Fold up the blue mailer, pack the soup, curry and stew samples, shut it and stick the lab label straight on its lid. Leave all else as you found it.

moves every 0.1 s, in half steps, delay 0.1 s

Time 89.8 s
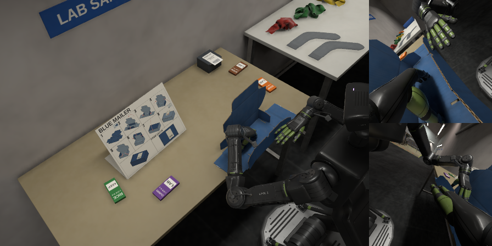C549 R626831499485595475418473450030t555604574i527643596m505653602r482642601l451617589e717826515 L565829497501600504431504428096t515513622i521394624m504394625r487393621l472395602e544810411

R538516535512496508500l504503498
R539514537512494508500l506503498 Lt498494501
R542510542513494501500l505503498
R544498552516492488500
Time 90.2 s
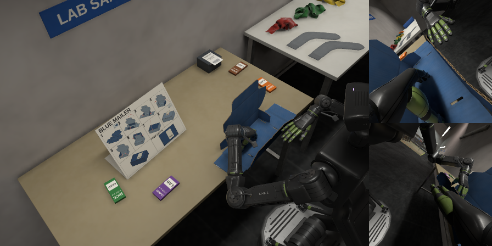C549 R634834506480596482421473445030t555604574i527643596m505653602r482642601l456621586e726822512 L566829497501600504431504428096t515513622i521394624m504394625r487393621l472395602e544810411

R545488564522490477500e510456547
R547482574525490472500e502448555
R544480570522490471500e501446553
R534484554517492476500e499456541
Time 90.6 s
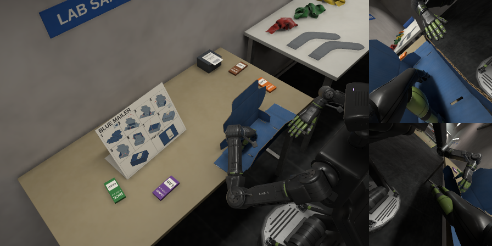C549 R647832522496600498423496436030t555604574i527643596m505653602r482642601l460623585e730809523 L566829497501600504431504428096t515513622i521394624m504394625r487393621l472395602e544810411

R522490536513494483500e499472525 Lm501506502
R508496517
R499498504
hold
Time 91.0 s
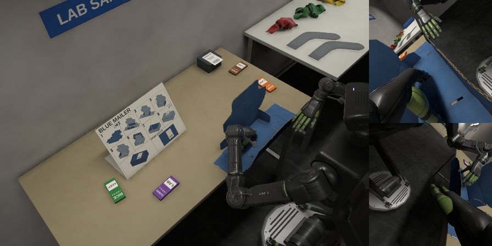C549 R652830529506600506426509433030t555604574i527643596m505653602r482642601l460623585e730806526 L566829497501600504431504427096t515513622i521394624m504394625r487393621l472395602e544810411

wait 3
R494500499
hold
hold
Rr500499500 Lt497494501
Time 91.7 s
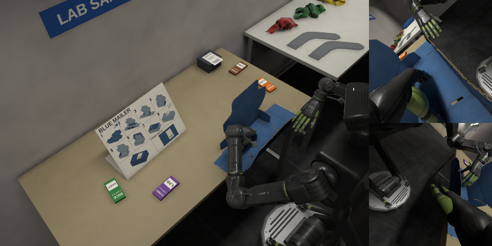C549 R651830529506600506426509434030t555604574i527643596m505653602r482642601l460623585e730806527 L566829497501600504431504427096t515513622i521394624m504394625r487393621l472395602e544810411

Rr500503496
hold
hold
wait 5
R493502516
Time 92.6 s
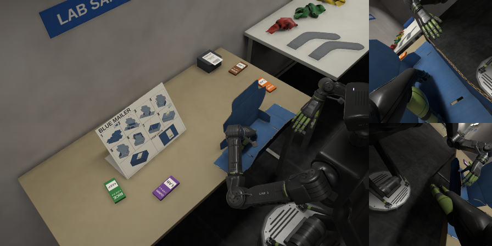C549 R651830529506600506426509433030t555604574i527643596m505653602r483642601l460623585e730806526 L566829497501600504431504427096t515513622i521394624m504394625r487393621l472395602e544810411

R489504533502500498500
R480500549503500495500
R469492558504500491500
R456484552506500489500
